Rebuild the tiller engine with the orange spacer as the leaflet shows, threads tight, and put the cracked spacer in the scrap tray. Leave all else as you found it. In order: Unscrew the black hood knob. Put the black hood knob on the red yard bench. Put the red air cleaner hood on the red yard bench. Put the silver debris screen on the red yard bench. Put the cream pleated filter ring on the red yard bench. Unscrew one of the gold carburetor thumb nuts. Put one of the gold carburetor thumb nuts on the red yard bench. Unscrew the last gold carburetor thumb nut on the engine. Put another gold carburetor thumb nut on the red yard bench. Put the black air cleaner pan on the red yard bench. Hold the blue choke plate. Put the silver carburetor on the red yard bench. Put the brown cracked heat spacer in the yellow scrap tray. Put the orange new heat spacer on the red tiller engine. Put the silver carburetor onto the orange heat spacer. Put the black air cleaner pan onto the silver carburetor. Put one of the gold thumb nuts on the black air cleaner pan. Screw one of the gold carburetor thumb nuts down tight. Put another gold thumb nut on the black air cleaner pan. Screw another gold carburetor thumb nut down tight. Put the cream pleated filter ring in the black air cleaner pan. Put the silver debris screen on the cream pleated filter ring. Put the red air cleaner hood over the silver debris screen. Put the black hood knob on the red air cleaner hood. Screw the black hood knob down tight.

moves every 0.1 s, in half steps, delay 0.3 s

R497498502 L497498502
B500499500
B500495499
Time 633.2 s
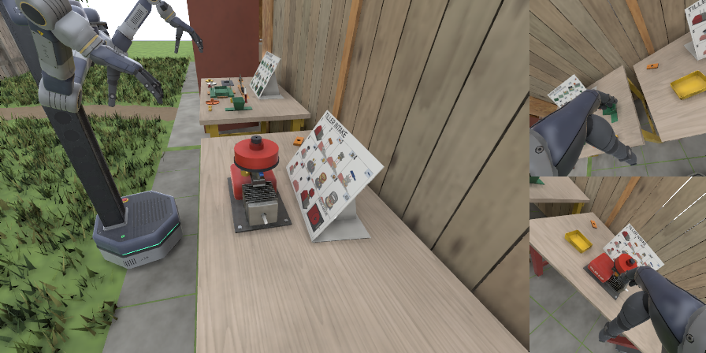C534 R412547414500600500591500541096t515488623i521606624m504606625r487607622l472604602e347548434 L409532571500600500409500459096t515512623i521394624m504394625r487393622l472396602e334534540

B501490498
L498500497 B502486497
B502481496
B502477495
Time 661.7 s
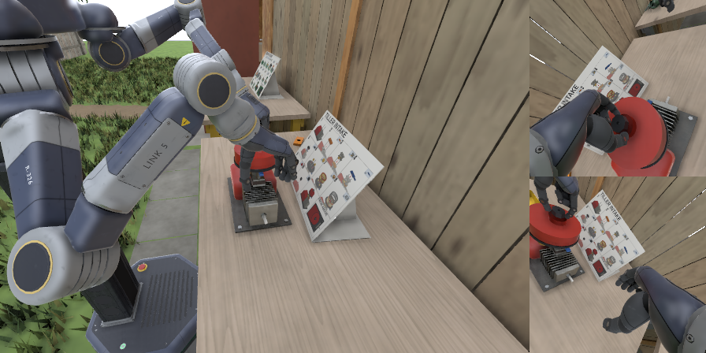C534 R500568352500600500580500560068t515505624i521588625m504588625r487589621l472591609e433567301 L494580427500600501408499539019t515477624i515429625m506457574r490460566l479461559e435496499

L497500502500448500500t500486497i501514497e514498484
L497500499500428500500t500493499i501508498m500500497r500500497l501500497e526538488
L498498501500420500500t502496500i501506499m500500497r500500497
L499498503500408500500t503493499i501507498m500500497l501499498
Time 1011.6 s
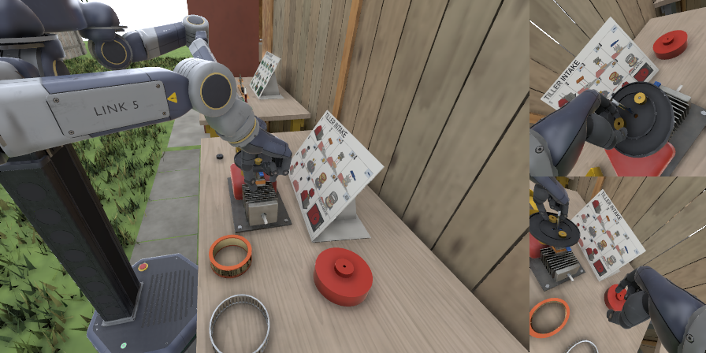C534 R500569352500600500580500560021t514521625i516572625m507543574r490541566l478539560e424517280 L492595436499600501403499524009t516469624i516436625m507455563r490457556l478459551e435510506

L498498501500514500500t500504500i500498500
L498496501498482501500e500514504
L497496502500462500500e501530509
L499496503500450500500t500501500e503550512
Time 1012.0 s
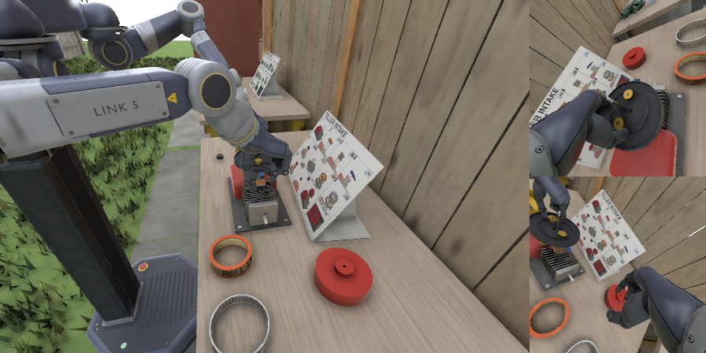C534 R500569352500600500580500560021t514521625i516572625m507543574r490541566l478539560e424517280 L492595436500600501420500560012t516471624i515434625m507455563r490457556l478459551e433501505

L501496502499430498500t500501500m500501502r500501502l500501501
L500498500499414498500m500501503e533546474
L500498500501402497500m500501503l500500501
L500498500502390499500r500500502l501500502e562534427
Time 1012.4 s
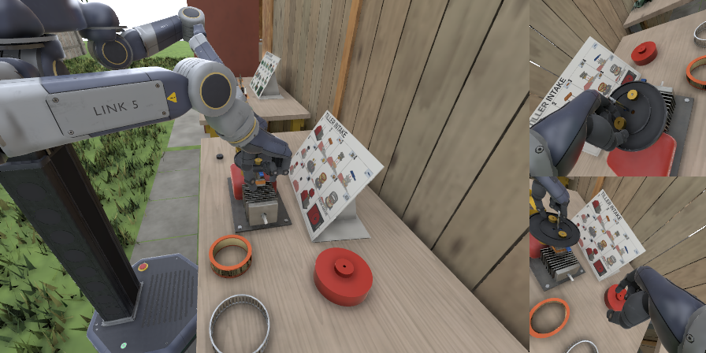C534 R500569352500600500580500560021t514521625i516573625m507543574r490541566l478539560e424517280 L492594436499600500408499540016t516474624i515432625m507455563r490457556l478459551e433507507

L500498500500382500500t499501500m500500504r500501504l501501504e565530408
L497500499501382502500t499499500i500501500m499500508r500502508l501502507e557524404
L494500499501396502500t499496500i500504500e544520413
L494498499503416501500
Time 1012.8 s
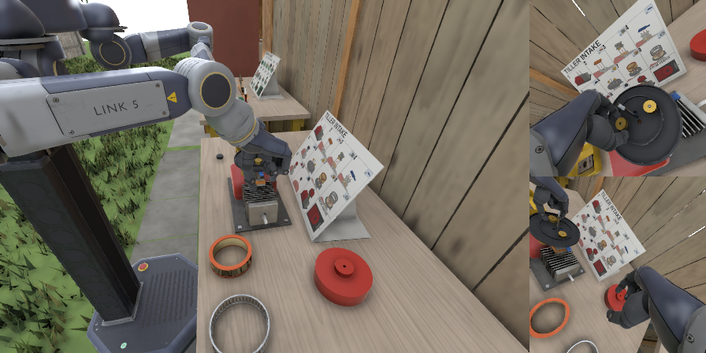C534 R500569352500600500580500560021t514521625i516572625m507543574r490541566l478539560e424517280 L492594436500600499405500468016t516474624i515432625m507456566r490458559l478459553e442516498

L496500500503468501500t500496500i500504500
L497500502501530502500i500503499r500500499e494488516
L498498504500578500500t501492498i501510497m500500498r500500498l500499498
L497498502500606500500t501486495i502515495m500500497r500500497l501500497e462464577
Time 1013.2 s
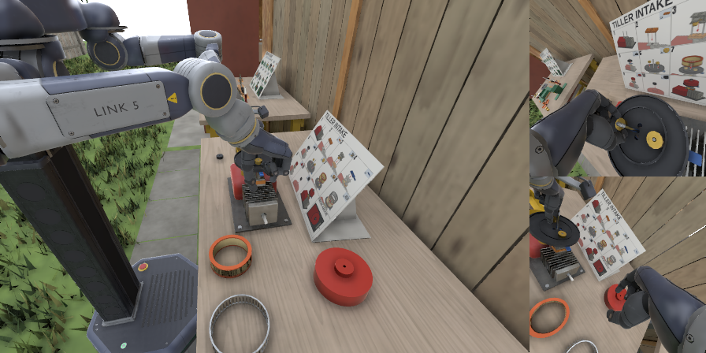C534 R500569352500600500580500560021t514521625i516572625m507543574r490541566l478539560e424517281 L492594436501600500455500411011t515472624i515434625m506456573r490460566l479461559e451522481

L497498502500616500500t500484495i502515495m500500497r500500497l501500497e448462588
L496498500500618500500t500484495i503515495m500500497r500500497l501500497e439464587
L496498500500608500500m500500497r500500497
L496498500500596500500m500500497r500500497l500500498e451468550
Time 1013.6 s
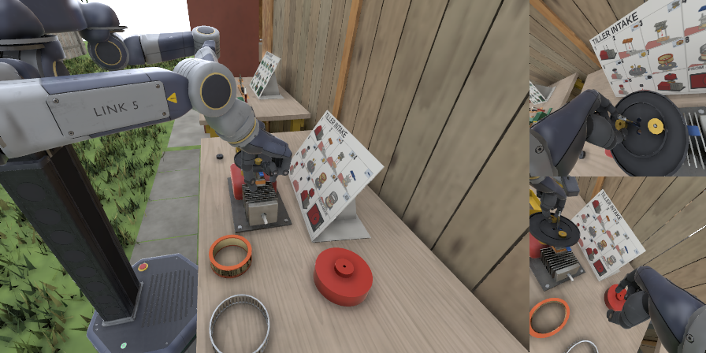C534 R500569352500600500580500560021t514521625i516572625m507543574r490541566l478539560e424517280 L492594436500600500419500441009t516470624i515437625m506456572r490460564l479461558e447517491

L496500500498586501500i502516495m500500497r500500497l500500498
L496498500498570501500e481458507
L496498500497552499500t501486496m500500497r500499498l500499498e495452489
L497498502497544499500e497472492
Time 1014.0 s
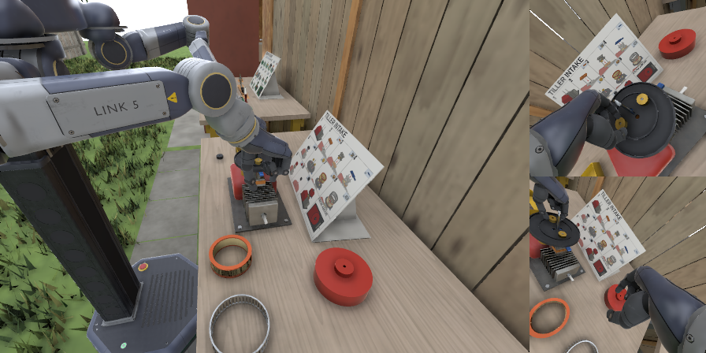C534 R500569352500600500580500560021t514521625i516573625m507543574r490541566l478539560e424517280 L492594436500600501402499518008t515469624i516436625m506456568r490460561l479461555e436510506

L498498501499534498500m500500497r500499498
L498498501499518498500
Lm500499499r500499499l500499499
hold
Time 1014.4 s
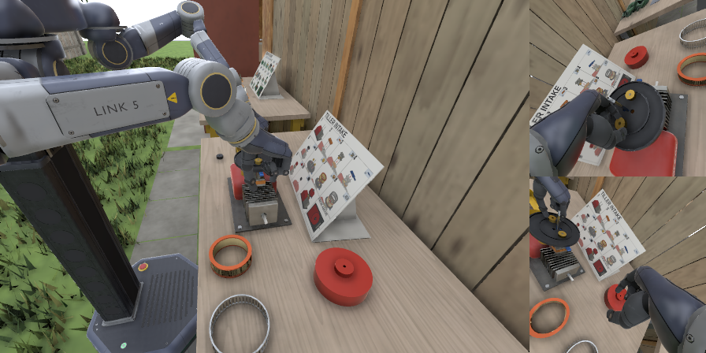C534 R500569352500600500580500560021t514521625i516572625m507543574r490541566l478539560e424517280 L492594436500600500419499558008t515468624i516436625m506456565r490460558l479460552e433501506

hold
L496498500500496500500t500492498i501509498
L497498502500492500500t500499500i500501500
L496500500501478502500t500501500i500499500e506498494
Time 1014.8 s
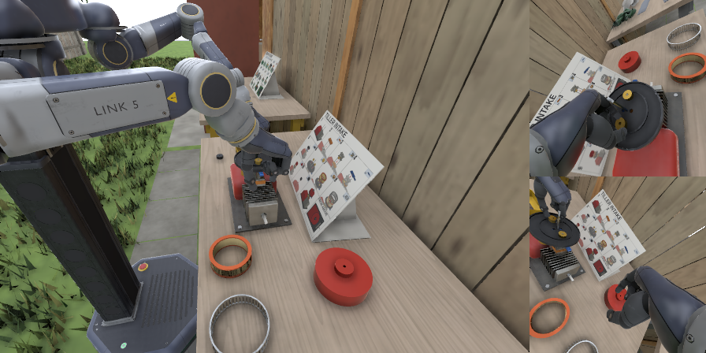C534 R500569352500600500580500560021t514521625i516573625m507543574r490541566l478539560e424517280 L492594436500600500424500565009t515469624i516436625m506455563r490459557l478459551e432503507

L496500500500464500500t500503500i500498500e503522505
L498500501500456500500t500503500i500497500e504542509
L498500501500438500500m500501500
L498498501499420498500
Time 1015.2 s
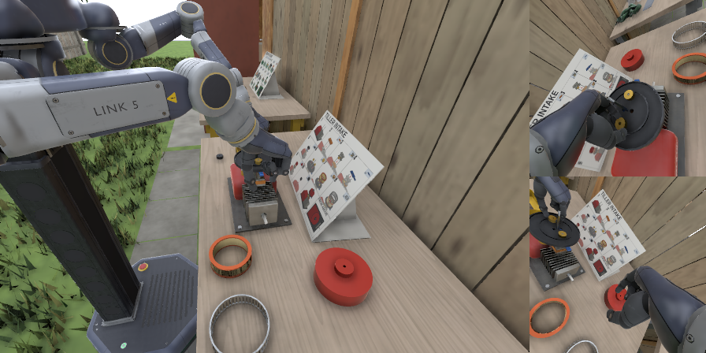C534 R500569352500600500580500560021t514521625i516572625m507543574r490541566l478539560e424517280 L492594436500600500419499558011t515470624i515434626m506455563r490459557l478459551e433502506

L500496500499406498500t500502500i500501500m500501502r500501502l500501501
L499498498500394500500i500501500m500501504l500502502e559536433
L499500498502386499500i500500499m500500506l501503503
L499500498502382499500t501502500i500499500m500500503r500500504l501501505e561530403
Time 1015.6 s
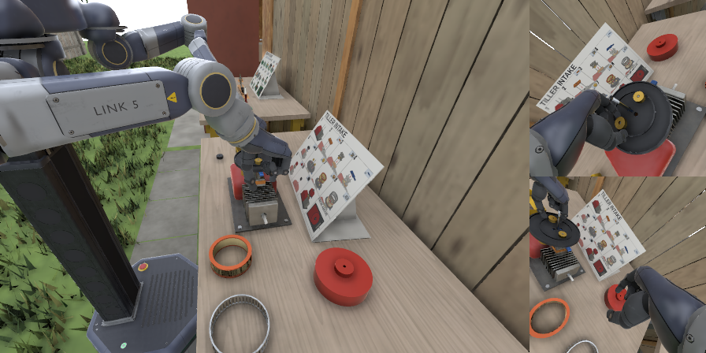C534 R500569352500600500580500560021t514521625i516572625m507543574r490541566l478539560e424517280 L492594436500600500401500516014t515473624i515431626m506456563r490459557l478459551e435512507

L496500500501388502500t501496500i500504500m500500507r500500508l500500506e549518406
L496498500501406502500t500496500i499503500m500500506
L494498499501444502500i500505500
L496500500501506502500t500499500i500502500e502496499
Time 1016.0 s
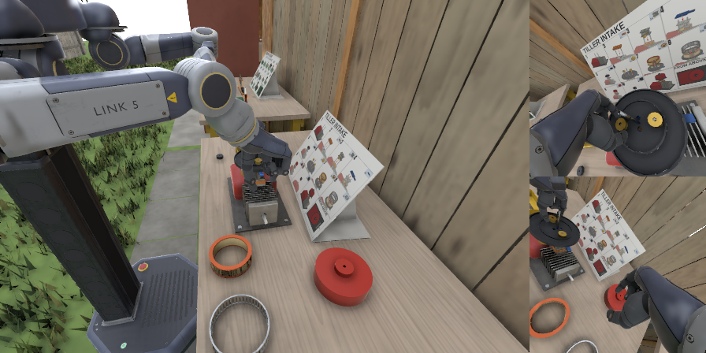C534 R500569352500600500580500560021t514521625i516572625m507543574r490541566l478539560e424517281 L493594436501600499423500436016t515475624i515431625m506456568r491460560l479462555e447520490

L497500502500562500500t501495499i501506499m500500499r500500499l501500499e484476539
L497500502500596500500t501489497i502512496m500500497r500500497l501500497e467466571
L497498502500612500500t501485495i502515494e455464581
L496498500500618500500i502514495m500500497r500500497l501500497e442466587
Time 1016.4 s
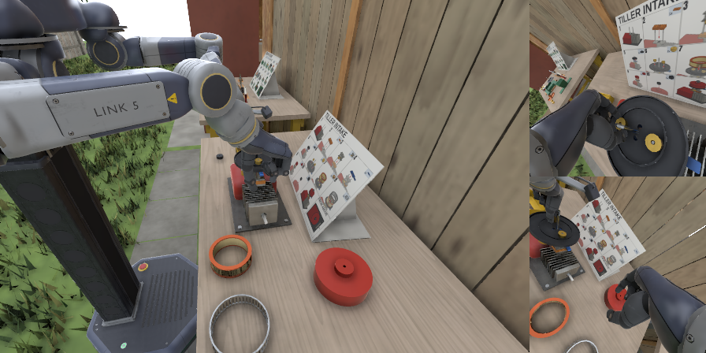C534 R500569352500600500580500560021t514521625i516572625m507543574r490541566l478539560e424517281 L492594436500600500452500412011t515471624i515435626m506457574r491460566l478461559e451522482

L496498500500614500500t500485495i502515495m500500497r499500497
L496498500500600500500t500485496m500500497l500499498e444470565
L496498500498590501500i503516495m500500497r500500497l500500498
L496498500498576501500t500493498i502508498m500500499r500500499l500500499e475460516
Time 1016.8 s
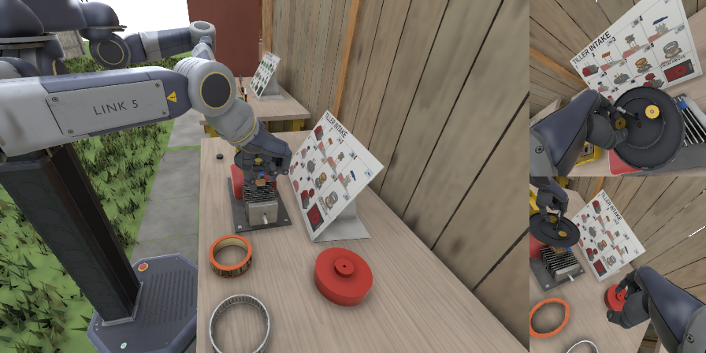C534 R500569352500600500580500560021t514521625i516573625m507543574r490541566l478539560e424517280 L492594436500600500404500473008t516469623i515437625m506456571r491460563l479461556e442514498

L496498500497558499500t500501500i500501500m500500502r500500501l501500501e490452495
L496498500497546499500t501502500i500499500m500500502
L498498501497536499500t501503500i500499500e500482493
L498498501500506500500e502492496
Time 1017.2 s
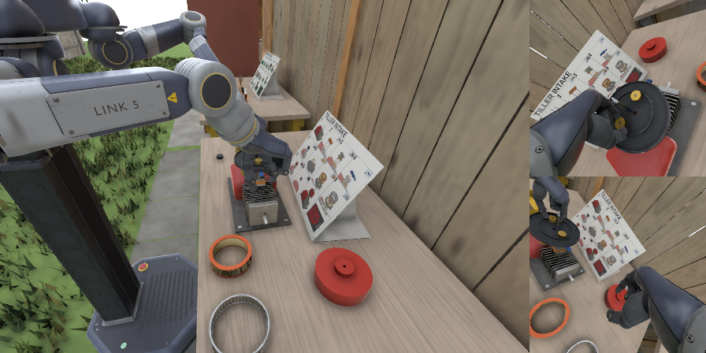C534 R500569352500600500580500560021t514521625i516572625m507543574r490541566l478539560e424517280 L492594436499600501409499540008t516468624i516435625m506456567r490460560l479461554e433507507

L498500501500476500500t500502500e504508500
L497500499500460500500i500501499
L497500499500446500500e506552510
L500498500499428498500
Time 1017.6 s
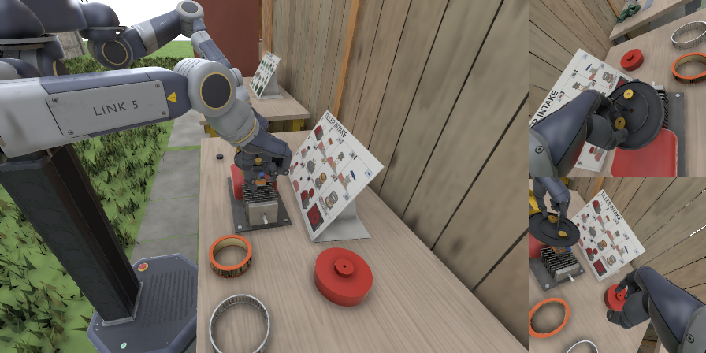C534 R500569352500600500580500560021t514521625i516572625m507543574r490541566l478539560e424517280 L492594436500600501420499560012t516471624i515433625m507456569r490460562l479460555e433501506

L501498502499412498500e535548473
L500498500500398500500
L500498500502388499500i499501500e563532424
L497498499502382499500t499501500i499500500m500500502r500500501l500501501e564530407
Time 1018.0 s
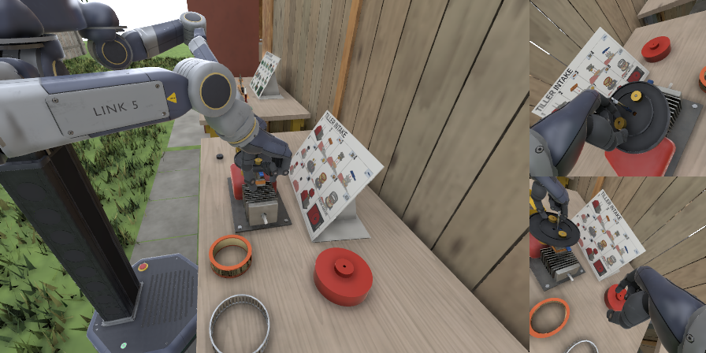C534 R500569352500600500580500560021t514521625i516572625m507543574r490541566l478539560e424517280 L492594436499600500403499523013t516472624i515433625m507456569r490460562l479460555e434510507

L497500499501384502500t499499501i500500501m500500505r500500504l500501505
L496500500501398502500t499502501i500503501r500500504e539534420
L496500500501422502500
L496500500501482502500t500497499i500502499
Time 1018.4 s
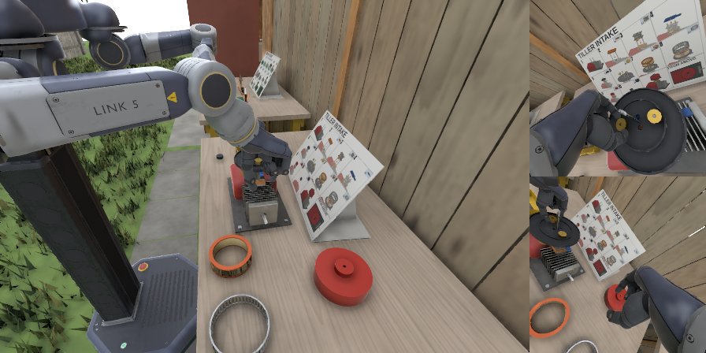C534 R500569352500600500580500560021t514521625i516572625m507543574r490541566l478539560e424517281 L493594436501600499417500444013t516473624i515433625m507456570r490460562l479461555e446518492

L496500500501542502500t500490498i501507498m500500499r500500499l500499499e491484527
L497498502500584500500t501484496i502513496m500500497r500500497l500500497e474466559
L497498502500608500500t501483495i503516495l501500497e460460578
L497498502500616500500m500500497r500500497l501500497
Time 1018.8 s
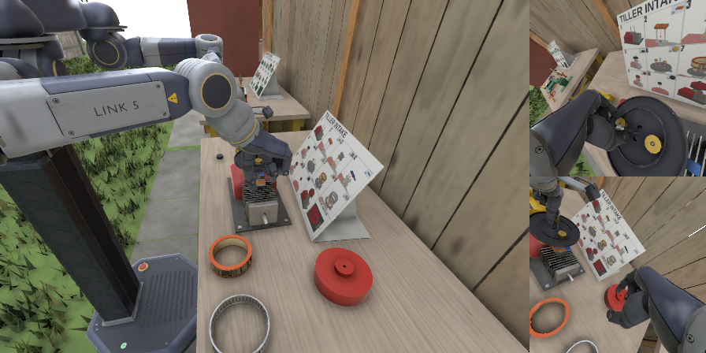C534 R500569352500600500580500560021t514521625i516572625m507543574r490541566l478539560e424517281 L492594436500600500455500411013t515474624i515435626m507456574r490460566l479461560e451523481

L497498499500616500500m500500497r500500497l501499497e440468584
L497498499499606498500m500500497r500500497
L496500500497594499500i502516495m500500497r500500497l500500498e452468547
L496500500498584501500t501485496m500500497r500499497l500500498
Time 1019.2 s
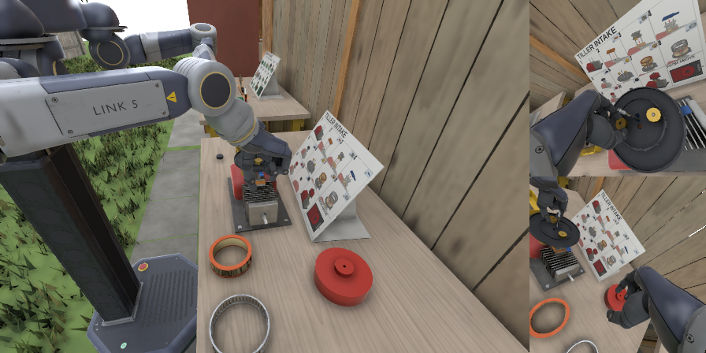C534 R500569352500600500580500560021t514521625i516572625m507543574r490541566l478539560e424517280 L492594436499600500406500465008t516469624i516436625m507456571r490460563l479461557e443516497

L496498500498566501500e485456503
L496498500498550501500m500500497r500499498l500499498e496456491
L496500500497542499500
L498498501497528499500e498498501
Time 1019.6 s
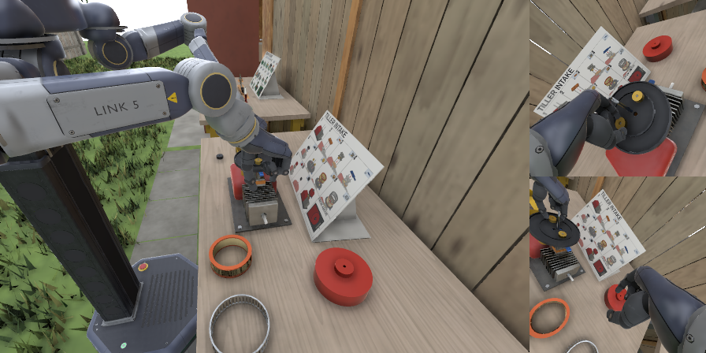C534 R500569352500600500580500560021t514521625i516572625m507543574r490541566l478539560e424517280 L492594436500600501407499536008t515468623i515436625m507456567r491460559l479461553e433508507

L498498501498512501500t502487496i503516495m500499498r499499499l500499499
hold
L497498499500500500500
Lr500498499l500499500
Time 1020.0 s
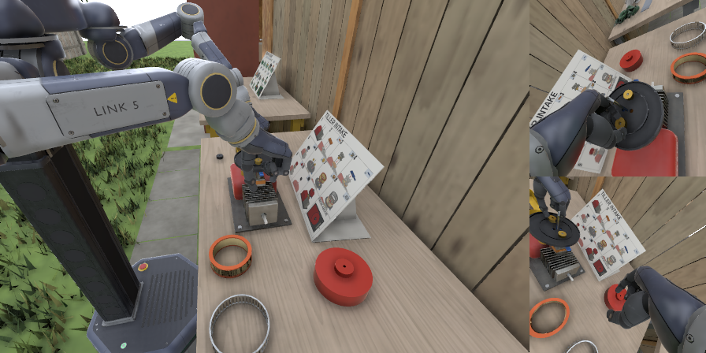C534 R500569352500600500580500560021t514521625i516572625m507543574r490541566l478539560e424517280 L492594436500600500423500563008t515468624i515436625m507456564r491459557l479460552e432502507

Lt501488496i501515495r500499500
L496500500500498500500t500494498i500507498
L496500500500494500500t500501500i501500500r500501500l500501500
L496500500500482500500t501501500i501498500r500501500e505494492
